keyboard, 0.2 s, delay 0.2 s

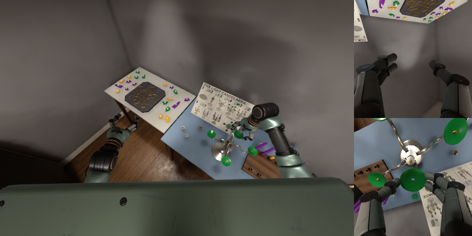R 369 642 296, -2 100 2, -60 -2 80, 48, tips 0 -34 145, 12 31 146, -12 31 146. L -252 507 324, 6 25 97, -98 -17 10, 68, tips 0 43 146, 12 -41 147, -12 -42 147. Base. Camera 1683, 0 84 54, 100 0 0

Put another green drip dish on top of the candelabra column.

R> a10 f6 s9 l1 x15
